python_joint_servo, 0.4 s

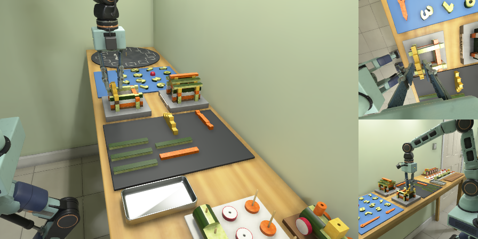R joints -7 9 18 109 -3 63 -65, 408 164 110, 0 0 -100, 100 2 0, 30. Torso joints 255. Base. Camera 342 -629 448, 32 79 -53, 94 -35 5
arm.servo_j([-0.124, 0.152, 0.314, 1.904, -0.055, 1.096, -1.135])
arm.gripper.move(0.030)
torso.move(0.255)
base.move(0.000, 0.000, 0.000)

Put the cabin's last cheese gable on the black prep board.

arm.servo_j([-0.127, 0.150, 0.315, 1.904, -0.061, 1.097, -1.129])
arm.gripper.move(0.011)
